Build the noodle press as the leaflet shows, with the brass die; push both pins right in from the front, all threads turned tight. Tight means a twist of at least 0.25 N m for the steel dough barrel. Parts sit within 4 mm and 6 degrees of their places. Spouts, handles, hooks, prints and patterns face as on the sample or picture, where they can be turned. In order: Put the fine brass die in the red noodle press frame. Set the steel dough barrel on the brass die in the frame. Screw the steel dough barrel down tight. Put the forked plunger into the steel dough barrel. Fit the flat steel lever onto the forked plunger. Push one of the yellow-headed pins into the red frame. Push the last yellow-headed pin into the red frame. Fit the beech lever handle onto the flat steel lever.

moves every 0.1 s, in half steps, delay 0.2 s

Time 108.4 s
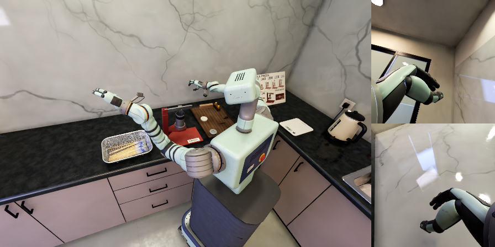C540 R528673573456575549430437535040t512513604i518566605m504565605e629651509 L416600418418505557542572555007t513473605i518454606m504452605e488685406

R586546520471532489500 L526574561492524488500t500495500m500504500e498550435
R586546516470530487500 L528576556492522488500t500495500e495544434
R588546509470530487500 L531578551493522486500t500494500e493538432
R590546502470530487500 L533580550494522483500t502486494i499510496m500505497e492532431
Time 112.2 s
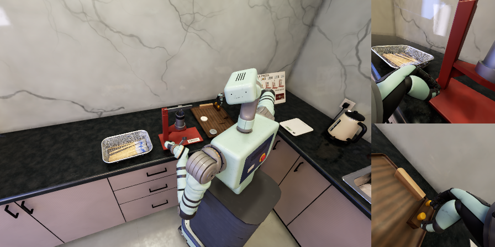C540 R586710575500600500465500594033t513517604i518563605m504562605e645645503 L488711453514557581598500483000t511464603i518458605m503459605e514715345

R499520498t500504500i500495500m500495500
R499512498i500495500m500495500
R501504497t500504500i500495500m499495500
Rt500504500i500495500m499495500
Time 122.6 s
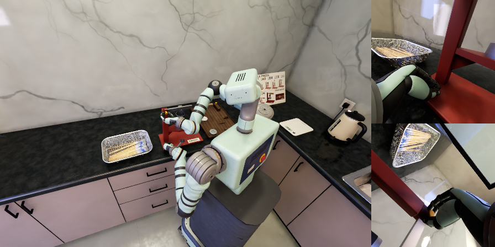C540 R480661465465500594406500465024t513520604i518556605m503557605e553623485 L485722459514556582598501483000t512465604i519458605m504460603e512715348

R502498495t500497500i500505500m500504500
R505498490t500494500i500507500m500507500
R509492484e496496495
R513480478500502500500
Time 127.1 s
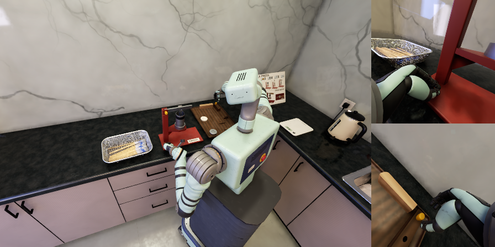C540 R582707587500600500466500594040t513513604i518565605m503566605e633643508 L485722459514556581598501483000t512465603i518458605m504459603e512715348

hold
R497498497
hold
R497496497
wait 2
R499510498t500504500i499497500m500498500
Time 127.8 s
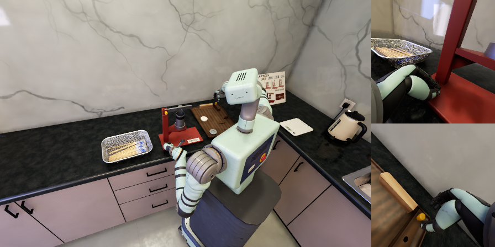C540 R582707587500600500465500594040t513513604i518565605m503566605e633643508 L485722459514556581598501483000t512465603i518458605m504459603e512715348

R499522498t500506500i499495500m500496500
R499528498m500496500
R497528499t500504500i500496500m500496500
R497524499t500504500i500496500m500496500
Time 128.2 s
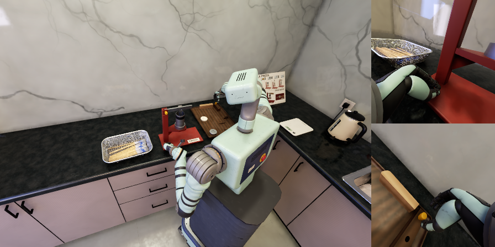C540 R582710587500600500465500594033t513517604i517562605m503563605e632645509 L485722459514556581598501483000t512465603i518458605m504459603e512715348

R499514498i500496500m500496500
R499506498t500504500i500496500m500496500
Rt500504500i500496500m500496500
Rt500504500i500496500m500496500
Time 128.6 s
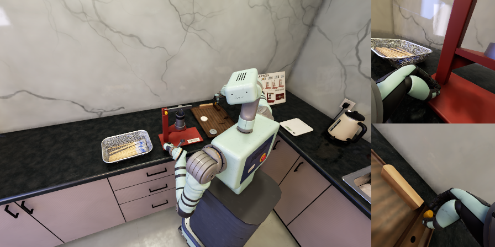C540 R582715587500600500465500594023t513521604i517557605m503558605e631647509 L485722459514556581598501483000t512465603i518458605m504459603e512715348

Rt500504500i500496500m500496500
Rt500504500i500496500m500496500
Rt500504500i500496500m500496500
Rt500504500i500495500m500496500
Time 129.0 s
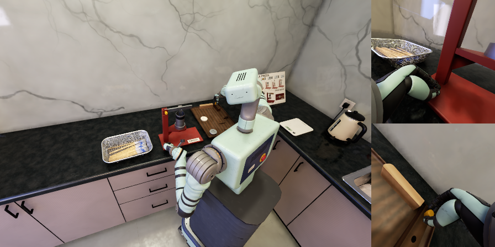C540 R582716587500600500465500594014t513526604i517552605m503553605e630647509 L485722459514556581598501483000t512465603i518458605m504459603e512715348

Rt500499500i500501500m500496500
Rt500504499i500498499m500500499
Rt501510497i500495498m500499499
hold
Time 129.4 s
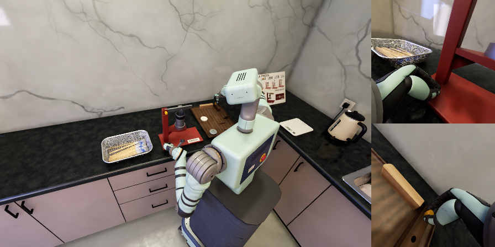C540 R582715587500600500465500594012t513526605i517551605m503550605e631647509 L485722459514556582598501483000t512465603i518458605m504459603e512715348

Ri500494498m500498499
Rt500509497i500493498m500497499
hold
Rt500510497m500496499
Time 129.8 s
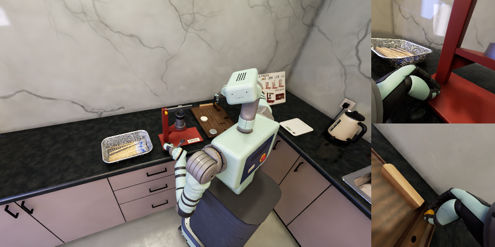C540 R582715587500600500465500594010t513528604i518550605m503551605e631647509 L485722459514556582598501483000t512465603i518458605m504459603e512715348

Rt501510497
hold
Ri499493498m501496498
R499492498t501511497
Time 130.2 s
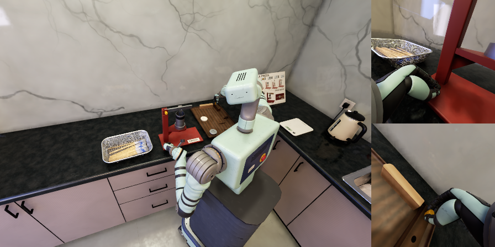C540 R582715587500600500465500594009t513529604i518549605m503551605e631647509 L485722459514556582598501483000t512465603i518458605m504459603e512715348

R499486498
R497472497t501512496i499493497
R495458491
R489444481502494495500
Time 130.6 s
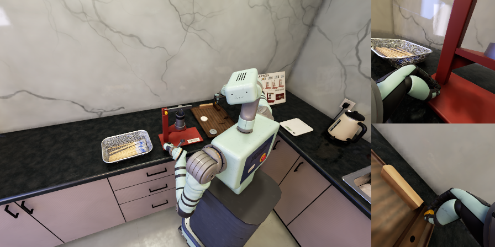C540 R582713587500600500465500594009t513529604i518549605m504551605e631646509 L485722459514556581598501483000t512465603i518458605m504459603e512715348

R480436467505488490500m500495498
R469432449507484485500t501513495i499492497
R459432434510478480500e515450495
R453434423511474477500e513454493
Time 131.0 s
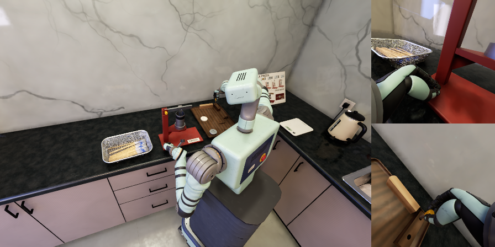C540 R578700580507600504458499591009t513529604i518549605m503551605e636638507 L485722459514556581598501483000t512465603i518458605m504459603e512715348

R451438418513472476500
R450444414515470476500
R449448412517470475500
R447448411519470476500
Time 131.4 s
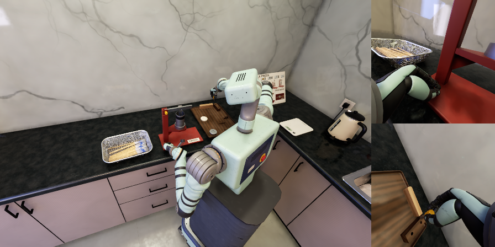C540 R567686561524595520438499579008t513529604i517549605m503551605e638630506 L486722459514556582598501483000t512465603i518458605m504459603e512715348

R446450409520470478500 Lt501497500
R446452409520470478500
R448450408522470479500
R448450408523470481500
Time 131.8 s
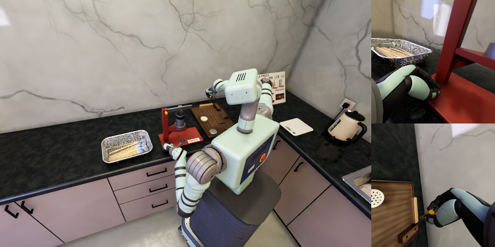C540 R556675543532585541422499563008t513529604i517549605m503551605e634627507 L485722459514556582598501483000t512465604i519458605m504459603e512715348

R449450410524470483500
R447450413526470484500e443480512
R446452413527470486500
R442454417526470489500
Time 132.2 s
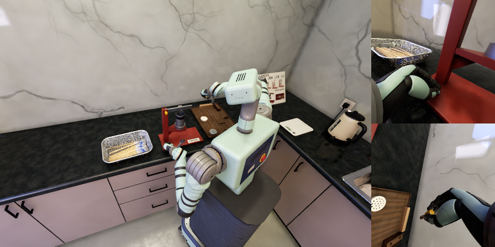C540 R545664524530571564410499543008t513529604i517549605m503551605e624624509 L485722459514556582598501483000t512465604i519458605m504459603e512715348

R438454422526472489500
R433454426526472491500
R432454429527472492500
R435456426528472494500
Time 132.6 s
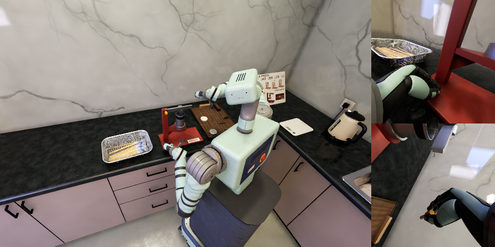C540 R531653508518554582402500522008t513529604i517549605m503551605e607620510 L485722459514556582598501483000t512465604i519458605m504459603e512715348

R438458422528472496500
R441464419529470498500 Lt500498499
R446472415530470500500
R453486411530470502500
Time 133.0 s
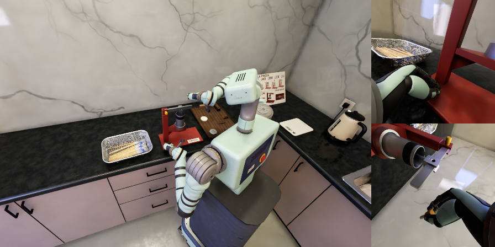C540 R516644491500534594400500500008t513529604i517549605m503551605e588616506 L485722459514556582598501483000t512465604i519458605m504459603e512715348

R458502407529470504500
R469520409527470505500
R482536415527472505500
R495552432523478505500
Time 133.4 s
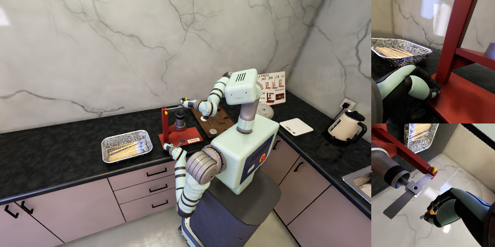C540 R508646472478513597402500478008t513529604i517549605m503551605e571618499 L485722459514556582598501483000t512465603i519458605m504459603e512715348

R503560450517482505500e458550479
R504552475510488503500
R502542493505492502500
R499526504
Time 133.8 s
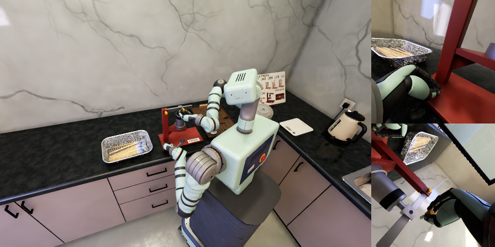C540 R507657463467501594406500467008t513529604i517549605m503551605e562628494 L485722459514556582598501483000t512465603i519458605m504459603e512715348

R497508510
R496500508
hold
hold
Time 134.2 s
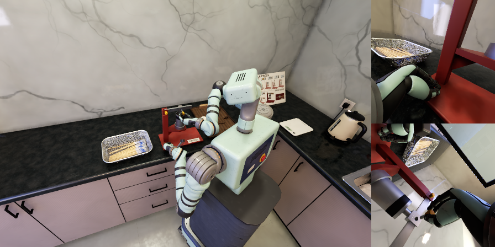C540 R507660464466500594406499466008t513529604i517549605m503551605e562628494 L485722459514556582598501483000t512465603i519458605m504459603e512715348

hold
hold
Rt501512496m501494497
hold
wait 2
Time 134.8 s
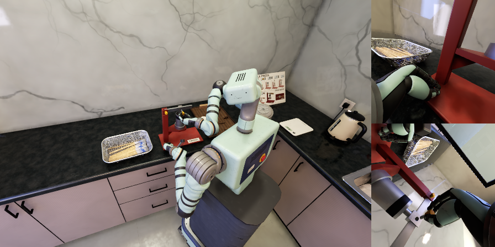C540 R507660464466500594406499466009t513529604i517549605m504551604e562628494 L485722459514556582598501483000t512465603i519458605m504459603e512715348

R502498499
R503500501
R503500501
hold
hold
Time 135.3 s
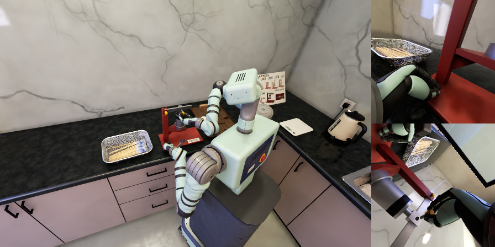C540 R507660464466500594406499466009t513529604i517549605m504551604e562628495 L485722459514556582598501483000t512465603i519458605m504459603e512715348

R499500504
R501504508
R500504511499498498500
R497502514
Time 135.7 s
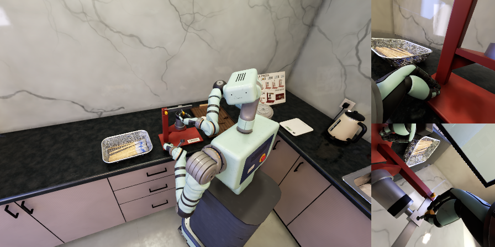C540 R507661465466500594406499466009t513529604i517549605m504551604e562628495 L485722459514556582598501483000t512465603i519458605m504459603e512715348

R496498512
R497498510e504482501
R498498507e501486497
hold
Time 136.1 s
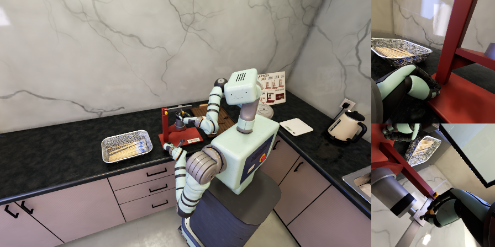C540 R506661468465501594406500465009t513529604i517549605m504551604e564623495 L485722459514556582598501483000t512465603i519458605m504459603e512715348

hold
Lt501498499
Rt501515495i500490497
R499498503t502519493i499488495m500493497
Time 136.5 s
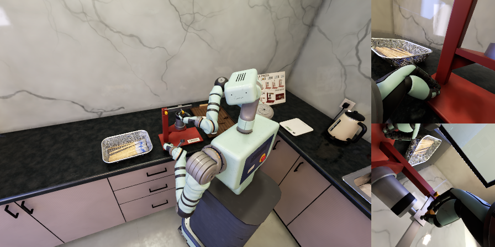C540 R506661468465501594406500465009t513529604i518549605m504551604e564622495 L485722459514556582598501483000t512465603i519458605m504459603e512715348

R498498505
R496498508t502519492i499488495
R495498510
R493498511
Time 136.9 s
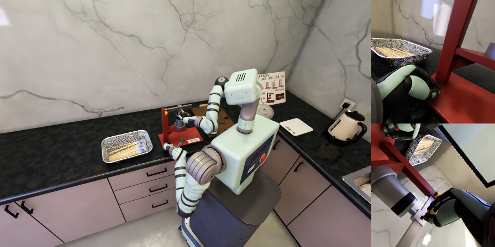C540 R506661469465501594406500465008t513529604i517549605m503550604e564622495 L485722459514556582598501483000t512465603i519458605m504459603e512715348

R495498515
R493498517
R493498517
R493498517
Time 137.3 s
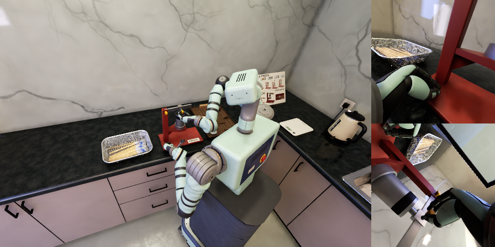C540 R505661470465501594406500465007t513529604i518549605m503550604e565620495 L486721459514556582598501483000t512465603i519458605m504459604e512715348

R494498519
R494498519
R493498517
R493500517e504486499
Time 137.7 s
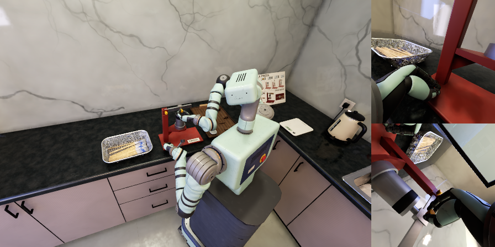C540 R504661473465501594406500465008t513529604i518549605m503550604e566618496 L486721459514556582598501483000t512465603i519458605m504459604e512715348

R494500519e506486500
R492500520e506488500 Le501498497
R492500520e507488502
R492500518e504492501 Le501506497
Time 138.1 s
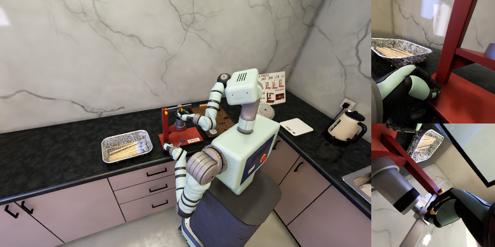C540 R504661475465500594406500465007t513529604i518548605m503550604e567616496 L486722459514556582598501483000t512465603i519458605m504459604e512714348

R492498518
hold
R493500515
hold
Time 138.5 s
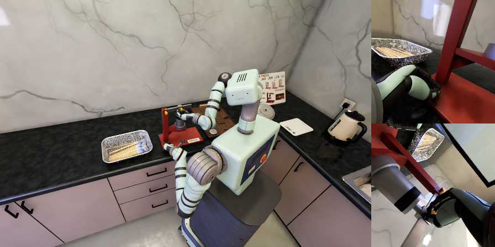C540 R503661475465501594406500465006t515529604i518546604m503550604e567615496 L486721459514556582598501483000t512465603i519458605m504459604e512715348

Rt499519493i499492497m501493498
R496498512t499514495i499494498m501494498
R498498507t500505498i500498499m500498499
R499498503t500499500i501500500m499500500
R501498496t500499500i500501500m500501500
R503498490t500498500i500502500m500502500
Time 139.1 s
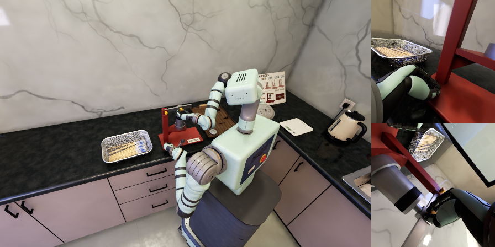C540 R503661475465501594406500465007t515529604i518546604m503551604e567616496 L486722459514556582598501483000t512465603i519458605m504459604e512715348

R504498492t500498500i500503500m500502500
Rt499494500i500508500m500506500
Rt498492501i500512501m500506501
Rt498494500i499511501
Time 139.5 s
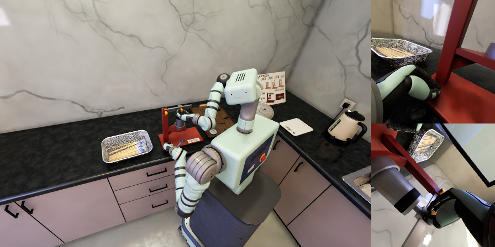C540 R504661474465501594406500465013t515526604i518549604m503553604e566617496 L485722459514556582598501483000t512465603i519458605m504460603e512715348

Rt499497500i500505501
R501498497t499498500i500502500m501502500 L504516499
R504498492t500497500i500502500m501503500 L504510499t500505501i500494502m499492503
R505496485m500503500 L505502496t500519502i501481503m499482504
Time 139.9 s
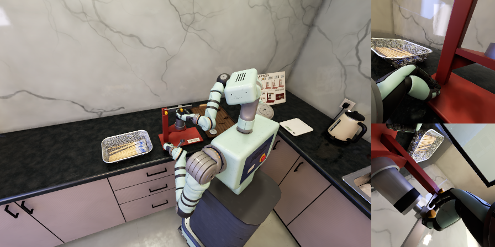C540 R504661474465501594406500465027t513519604i518560605m503559605e566617496 L485722459514556581598501483000t512465603i519458605m504460603e512715348

R508488480t500498500 L506488494t500528501i500472501m500473503
R508476480500502500500e494498494 L505472490t500524500i499474499m500469502
R509458488497506499500e502482495 L507456483i499485497m500478499
R510446503493510498500e518468502 L509448478502498499500m500491499e507496495
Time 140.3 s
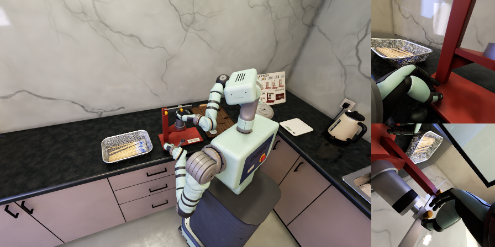C540 R505660471465501594406500465032t513517604i518562605m503562605e565618495 L486720459514557581598500483033t512485605i519438608m503440606e513716348

R513442529489518498500e535458509 L508438480508490499500t501502500e501492497
R520450555484524497500e548460517 L505428485513484500500m500501500e490496508
R530468572478530497500e557474524 L499418496515476499500e483500529
R538488582473536497500e561486527 L494410506519468500500e482498551
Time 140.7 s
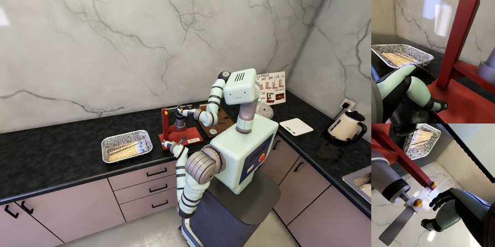C540 R508648477478510597403500477032t513517604i518562605m503562605e572610497 L487706454509553584599500489055t513495604i518428606m503426605e513715348

R544504588473538497500e561496527 L491406510524464502500e500500564
R546514588474536499500e560504525 L493408509527462503500e526502573
R544520586474536503500 L494418506525464504500e538500569
R540524588474538505500 L495432504521468505500e532494561
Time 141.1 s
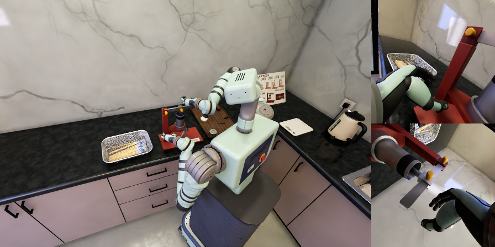C540 R516648493501527596400500501032t513517604i518562605m503562605e586608503 L484688456489541591599501512054t513494604i518427606m503427605e514715361

R536528589474538505500 L496454506517476505500e514492544
R534532588474536505500 L494472508510486503500e496494531
R530538585476534509500 L492486513505494502500e485494522
R530544583478534510500 L492496518e479494518
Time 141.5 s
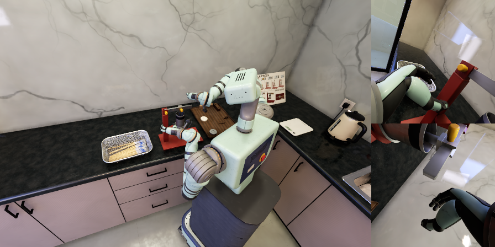C540 R527656515528548583405500532032t513517604i518562605m503562605e597612507 L483675458468527591594500533054t513494604i518427606m503427605e517714371

R531548580480532509500 L492500520e482494515
R531554576481530511500 L492500520500500500500e489494517
R531556574481530513500 L494500519e493494515
R531558574484530514500 L494500519e493494515
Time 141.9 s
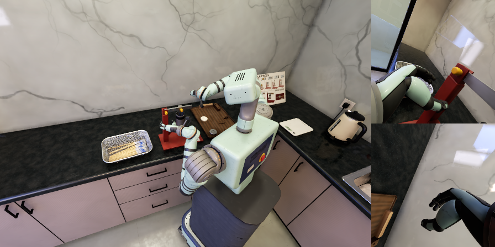C540 R534668533542564565416500555032t513517604i518562605m503562605e604618510 L481675463467526591594500534054t513494604i518427606m503427605e514713375

R531558574484530514500 L492500518e493494515
R530560576485530516500 L492500518e493494515
R530560576485530518500 L493500515e492494513
R531558574487530517500 L494500513e493494511
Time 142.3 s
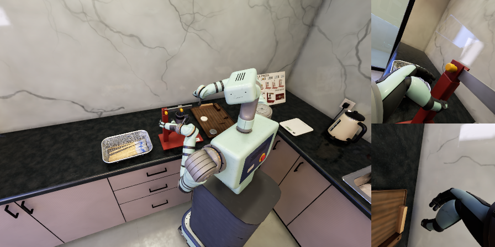C540 R541682550548576544432500573032t513517604i518562605m503562605e607626511 L479675467467526591594500534054t513494604i518427606m503427605e513712379

R533558573489530517500 L496498508e495496510
R531558574490528519500 L498498505e496498508
R530558572490528520500 Le498498505
R528554566492528520500
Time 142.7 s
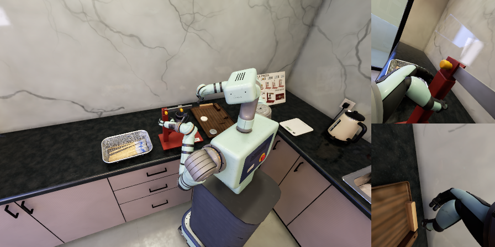C540 R547694564546584528448500586032t513517604i518562605m503562605e607634512 L478675470467526591594500534054t513494604i518427606m503427605e512711380

R525544557493524517500
R517534543496518512500
R511520526499510509500
R507510513500506506500
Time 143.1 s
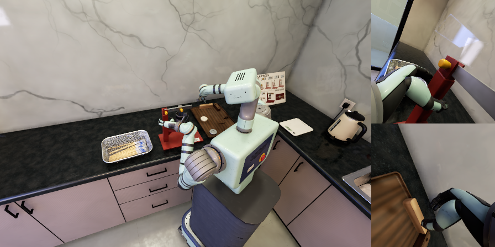C540 R553706578539591513466501594032t513517604i518562605m503562605e603642512 L478675470467526591594500534054t513494604i518427606m503427605e512711380

R501502504
hold
hold
hold
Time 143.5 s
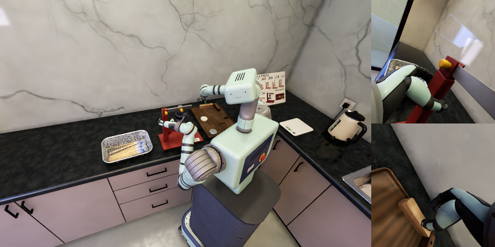C540 R554709582536593511470500596032t513517604i518562605m503562605e602643511 L478675470467526591594500534054t513494604i518427606m503427605e512711380

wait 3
R501494496
hold
R499494496
hold
hold
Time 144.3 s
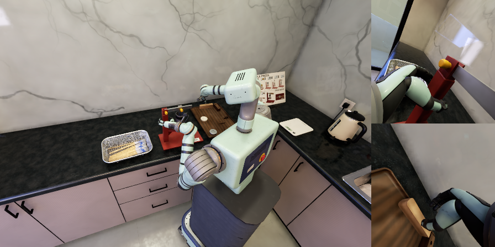C540 R554709581536593511470500595032t513517604i518562605m503562605e602643511 L478675470467526591594500534054t513494604i518427606m503427605e512711380

R503512497t500502500i500499500m500498500
R506528498t500505500i500498500
R508534499t500501500i500499500m500499500
R508534499t500506499i500497500m500498500
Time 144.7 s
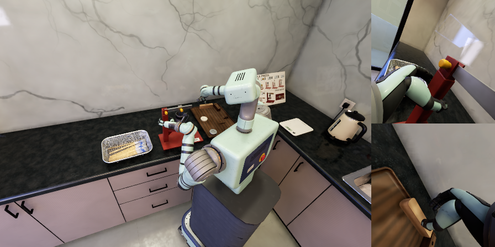C540 R555712581536593511470500596030t513518604i518561605m503561605e602645511 L478675470467526591594500534054t513494604i518427606m503427605e512711380

R506528500t500499500i500500501m501500500
R504518499
Ri500501500m500501500
hold
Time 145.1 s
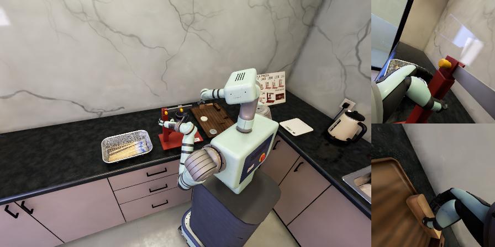C540 R556719582536593511470500596028t513520604i518560606m504560605e601649511 L478675470467526591594500534054t513494604i518427606m503427605e512711380

R501496497
hold
Rt500502500i500497500m500498500 Lt500497500i500502500m500503500
Rt500504500i500495500m500492500 Lt500491500i500508500m500508500
Rt500504500m500495500 Lt500488500i500511500m500512500
Rt500504500i500495500m500495500 Lt500488500i500511500m500512500
